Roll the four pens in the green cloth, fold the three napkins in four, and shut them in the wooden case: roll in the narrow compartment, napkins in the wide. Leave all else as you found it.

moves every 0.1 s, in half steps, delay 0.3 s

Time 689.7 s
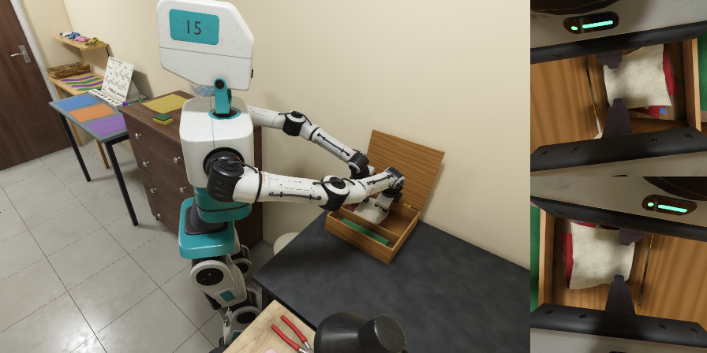C535 R626710485525589539561455565000e546635420 L609710501536590526438544434000e528631528

hold
hold
R500494500 L500494500
R500488500 L500488500
R500480498 L500480500
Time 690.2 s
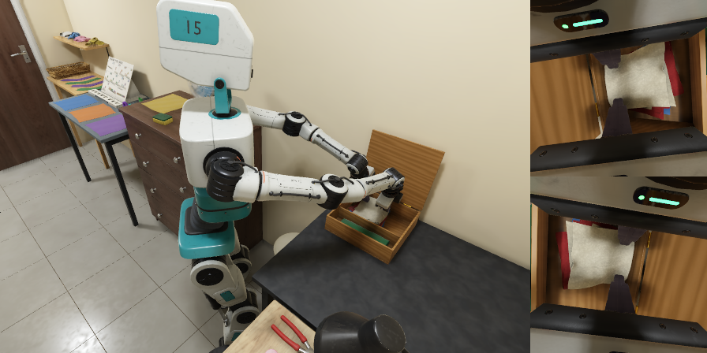C535 R627710486526588540560453564000e546635422 L610710502538588528440547435000e528631528

R498474498 L498474498
R494464495496500502500 L494466495498500504500
R491456491493500505500 L491458491495500508500
R481448486491500509500 L484448484491500509500
R476442477489500511510 L475442475489500509510
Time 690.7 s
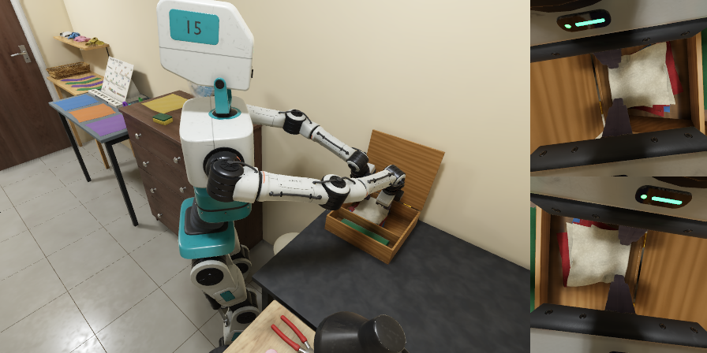C535 R627706486526588540561453564000e547634419 L610706502538588528440547435000e528629530

R473442473489500511507 L473440473489500511507e503466512
R471444473489500511509 L473444473491500511509e501466506
R471450473489500513500 L473450475491500511500e502474504
R475456475491500511510 L473456475491500511500e500476504
R476462477493500509500 L478462478491500509506
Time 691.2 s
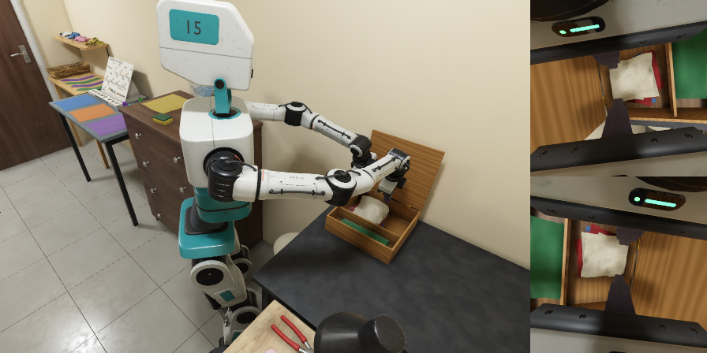C535 R622692481520593532564463568000e549625414 L605692497531593521436536432008e529621533

R480470480493500507500 L482470482493500507500
R489482489 L489484491
L496496498498500502500
hold
hold
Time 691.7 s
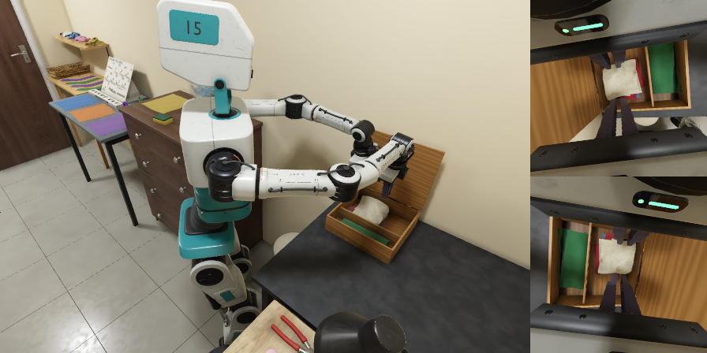C535 R615680474512596524567475570010e550618410 L598680490523596513433525430010e529615534

hold
hold
R486498484498502504503e502490484 L500490500500500500503
R471492469493506505504 L498482500500498502506
R463486456493510505500 L496474498
R457488451493512507503 L496474498502500502510
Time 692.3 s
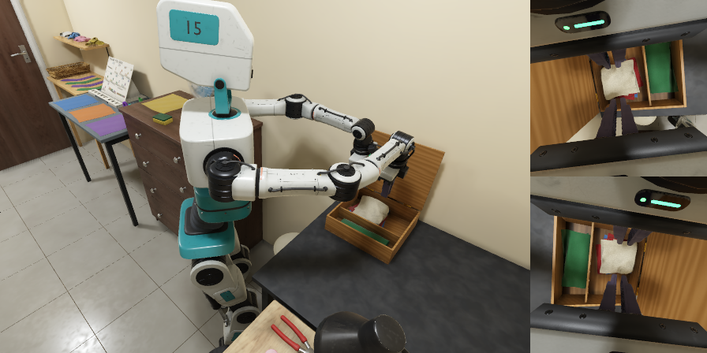C535 R615679474511597523567475570010e550618410 L598680490522597512433524430010e529615535

R453488449491514507500 L496470500
R447488450491514509503 L496468500500500502505
R443490455491518509500 L496468500500500502500
R440494461491522509500 L496472498502500502503
R437496465493528507500e487488456 L498472498
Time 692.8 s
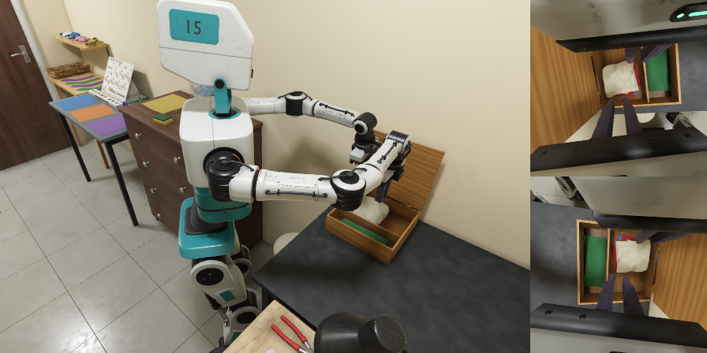C535 R605677462508598516574483565017e549615396 L597673489521597513433523429020e529612534

R437498467495534508504 L498472498500498502503
R437498469495536508500 L496472500
R439500471495536506500 L496472500500500502503
R440500475495536506500 L498476500
R444500478495536506504 L498478498
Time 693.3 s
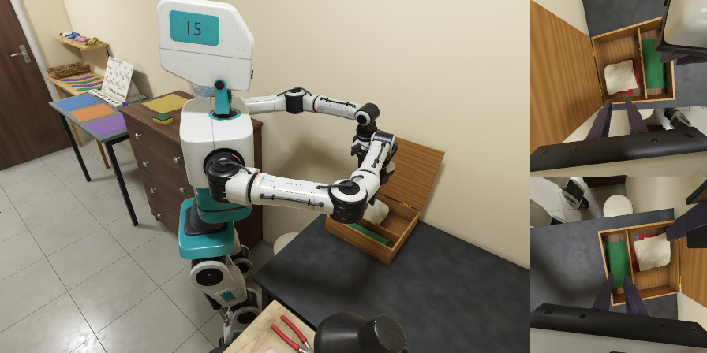C535 R589675451505600508588492546024e546613383 L596665489519597513433522429031e529608532

R450498480495534506500 L498480498
R453498485497530506500 L498482498500500502505
R457500489498528504500 L498486500
R461502490498526504500e493490489 L498488500
R469500493498522504500e496490496 L500490500
